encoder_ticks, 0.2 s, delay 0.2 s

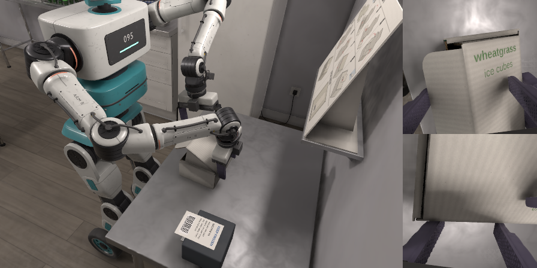R joints 72 21 -77 70 84 -77 47, 552 -48 58, 1 31 -95, 3 95 31, 79. L joints 113 9 -121 106 94 -59 1, 430 11 107, 21 0 -98, 98 -3 21, 124. Torso joints 392. Base. Camera 713 -696 741, -29 71 -64, 91 42 5
2865,2289,1176,2850,3004,1171,2588,79,3337,2146,672,3250,3115,1378,2064,124,392,0,0,2048

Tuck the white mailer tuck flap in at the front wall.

2864,2288,1175,2848,3004,1173,2586,79,3351,2129,644,3258,3043,1403,2122,96,393,0,0,2048
